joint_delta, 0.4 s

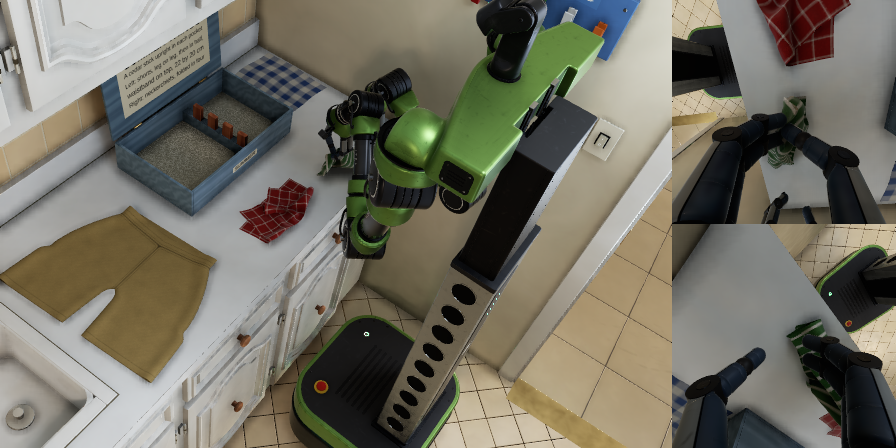R joints 7 -9 134 163 88 22, 421 -295 99, 1 0 -100, -83 56 -1, 40, tips 0 -29 146, 12 28 147, -12 28 147. L joints -50 13 113 -23 -94 -149, 418 -112 123, -2 0 -100, 98 -18 -2, 0, tips 0 6 143, 12 -6 145, -12 -5 145. Torso joints 667. Base. Camera -259 1169 1539, 28 -58 -77, -79 -59 15

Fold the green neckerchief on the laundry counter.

R498498501500499500501t500499500i500501500m500500500 L500503500500496498500t500487494i500511495m500511495
